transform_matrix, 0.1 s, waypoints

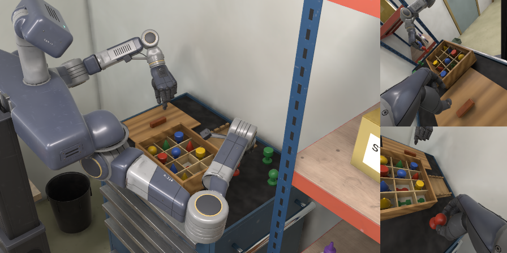R 506 -258 125, 3 3 -100, 75 66 4, 16, tips 15 26 125, 15 69 125, 7 44 67, -10 41 59, -21 40 54. L 532 153 127, 0 -3 -100, 22 97 -3, 18, tips 15 -24 124, 15 -70 125, 6 -43 74, -10 -40 66, -22 -39 59. Base. Camera -350 -1043 1090, 53 62 -58, 76 -65 0
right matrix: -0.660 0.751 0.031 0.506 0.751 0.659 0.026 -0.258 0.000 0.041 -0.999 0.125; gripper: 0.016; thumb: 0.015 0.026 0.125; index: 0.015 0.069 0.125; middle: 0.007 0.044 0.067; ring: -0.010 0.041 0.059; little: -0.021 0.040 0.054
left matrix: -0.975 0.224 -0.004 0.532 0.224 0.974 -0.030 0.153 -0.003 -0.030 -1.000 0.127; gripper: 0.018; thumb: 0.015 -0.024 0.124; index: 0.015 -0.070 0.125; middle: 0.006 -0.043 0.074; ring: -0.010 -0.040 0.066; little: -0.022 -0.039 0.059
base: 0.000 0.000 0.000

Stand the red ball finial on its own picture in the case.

right matrix: -0.642 0.766 0.030 0.485 0.767 0.642 0.027 -0.185 0.002 0.040 -0.999 0.135; gripper: 0.002; thumb: 0.015 0.034 0.123; index: 0.016 0.061 0.124; middle: 0.007 0.044 0.065; ring: -0.010 0.041 0.058; little: -0.021 0.039 0.054
left matrix: -0.975 0.223 -0.003 0.532 0.223 0.974 -0.031 0.153 -0.004 -0.031 -1.000 0.128; index: 0.015 -0.070 0.126; little: -0.021 -0.039 0.059
